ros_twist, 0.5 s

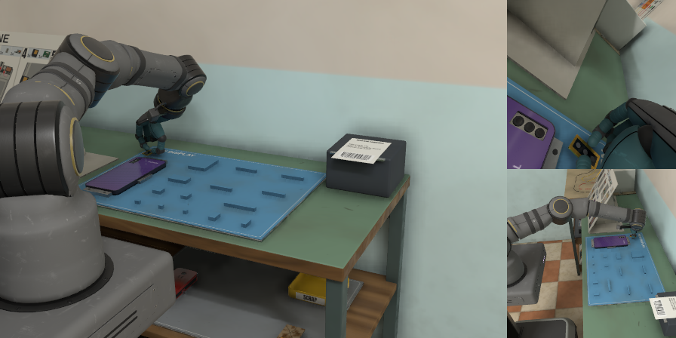R 614 263 831, 2 6 -100, 28 96 6, 6, tips 15 25 91, 15 50 92, 6 37 55. Base. Camera -392 -516 1278, 82 44 -36, 46 -89 -3

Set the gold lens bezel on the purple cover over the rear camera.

twist: {linear: {x: -0.108, y: -0.009, z: 0.021}, angular: {x: 0.00, y: -0.01, z: 0.49}}
gripper: {position: 0.000}
thumb: {thumb_x: 0.000, thumb_y: 0.000, thumb_z: 0.000}
index: {index_x: 0.000, index_y: 0.000, index_z: 0.000}
middle: {middle_x: 0.000, middle_y: 0.000, middle_z: 0.000}
cmd_vel: {linear: {x: 0.000, y: 0.000}, angular: {z: 0.000}}
